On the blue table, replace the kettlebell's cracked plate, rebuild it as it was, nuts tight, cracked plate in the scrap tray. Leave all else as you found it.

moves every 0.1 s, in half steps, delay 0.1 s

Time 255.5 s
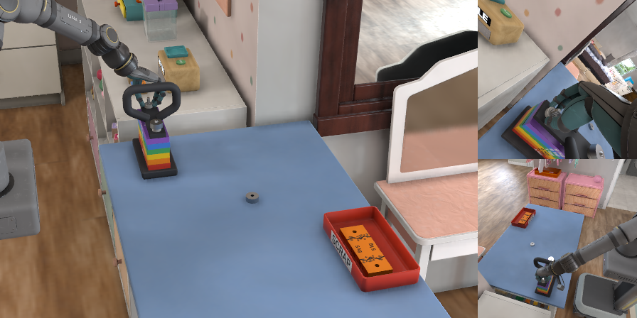C531 R446734705500600500597500526017t513524605i520553606m505553605e375647647

Rt500498500i500503500m500503500
Rt500495500i500507500m500506500
hold
Rm500504500
Ri500502499
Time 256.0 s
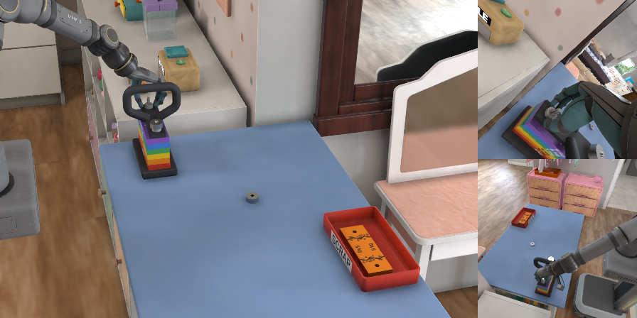C531 R446735705500600500597500526028t512519605i520560606m505559605e375647647

hold
hold
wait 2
R500480498
R500456498
R500418498
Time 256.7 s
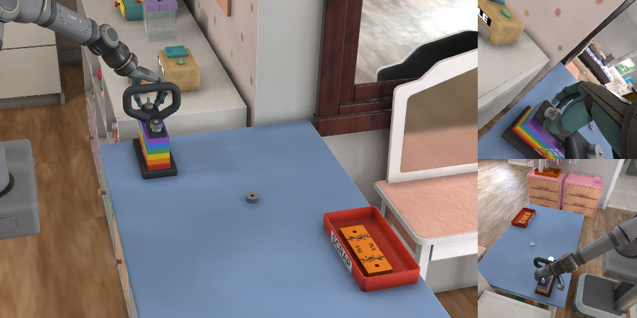C531 R446733705500600500597500526031t512518605i520561605m505561605e375647646

R502390498
R502370498
R506366496
R515378487
R530402473t500497500i500502500m500503500
